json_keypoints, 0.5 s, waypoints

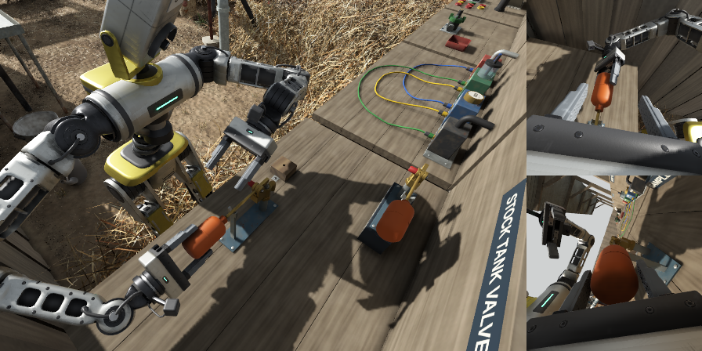R 382 -204 150, 12 99 0, 56 -7 -83, 67. L 378 -90 284, -10 -84 -53, -99 12 0, 79. Base. Camera 624 -383 731, -30 58 -76, 84 54 8
{"right": {"points": [367.5, -322.6, 150.1, 357.8, -200.5, 185.9, 406.5, -206.6, 114.0]}, "left": {"points": [389.7, 10.9, 347.2, 328.5, -84.5, 284.0, 426.6, -96.4, 284.2]}, "base": [0.0, 0.0, 0.000]}

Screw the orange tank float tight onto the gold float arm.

{"right": {"points": [367.0, -322.7, 149.9, 338.7, -198.3, 145.8, 424.9, -209.0, 153.2]}, "left": {"points": [390.5, 10.5, 346.8, 328.8, -84.6, 283.7, 426.8, -96.8, 283.6]}, "base": [0.0, 0.0, -0.001]}
